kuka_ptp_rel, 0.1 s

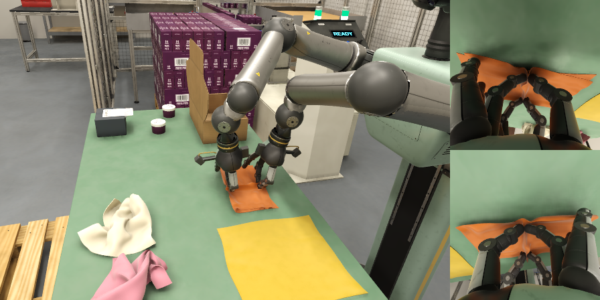R joints 111 4 -129 75 -69 35 -112, 573 -88 17, -14 -11 -98, -2 -99 11, 0, tips 0 -10 142, 23 89 140, 0 6 142, -23 84 143. L joints 107 1 -108 103 -66 -2 102, 482 -88 20, 24 -11 -96, 1 99 -11, 0, tips 0 13 144, 23 -80 144, 0 -3 145, -23 -80 144. Torso joints 654. Base. Camera 836 689 587, -26 -84 -48, -96 27 4

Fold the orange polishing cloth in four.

R: PTP_REL {A1 0.12, A2 0.03, A3 0.04, A4 0.08, A5 -0.06, A6 0.05, A7 0.01}
L: PTP_REL {A1 0.10, A2 0.02, A3 0.11, A4 0.12, A5 -0.10, A6 0.07, A7 0.10}
L: SET_index({index_x 0.0, index_y 0.9, index_z -0.3})
